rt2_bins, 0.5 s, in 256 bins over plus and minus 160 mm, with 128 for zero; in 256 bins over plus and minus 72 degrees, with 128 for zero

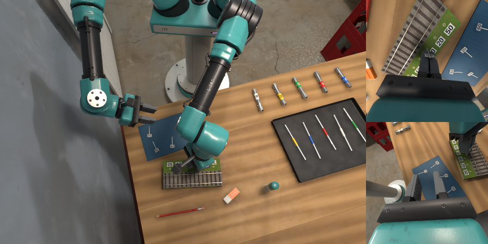R 733 -90 143, -7 87 -49, 100 9 0, 30. L 864 63 57, 21 -29 -93, -82 -58 -1, 1. Camera 1029 90 860, -37 -9 -93, -13 99 -4

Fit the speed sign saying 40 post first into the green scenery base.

0 128 128 128 128 128 128 174 128 128 127 128 128 128 241
